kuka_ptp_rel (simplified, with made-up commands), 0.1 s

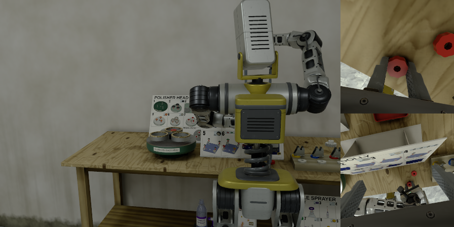R joints 137 6 -125 65 -37 90 -136, 478 -42 382, 1 0 -100, 0 -100 0, 110. L joints 61 3 -98 112 60 -93 129, 228 -59 15, 0 0 -100, 32 -95 0, 30. Torso joints 452. Base. Camera -1278 116 594, 96 17 -21, 17 -99 -3

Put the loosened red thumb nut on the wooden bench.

L: PTP_REL {A1 -0.01, A2 0.05, A3 -0.01, A4 0.06, A5 -0.06, A6 0.06, A7 -0.03}
L: GRIP(41.0)
